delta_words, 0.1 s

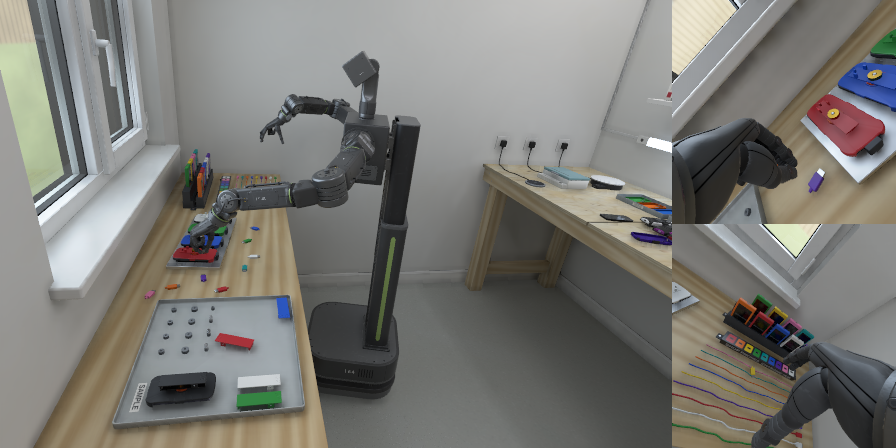R -266 442 1857, 0 100 1, -100 0 8, 81, tips 13 -11 103, 20 90 104, 5 89 105, -8 34 55, -18 33 50. L -364 619 1090, 1 100 0, 100 -1 4, 0, tips 13 -33 105, 20 -41 105, 5 -48 106, -9 -34 50, -18 -34 45. Base. Camera 1525, 3 42 91, 100 -8 0

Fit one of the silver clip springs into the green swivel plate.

R right 0 tipaway 0 close 1t500500500m500500500r500500499l500500499 L left 32 up 1 away 71 ccw 1t498494498i500500500m500505498r500500500l500500500 B500500500
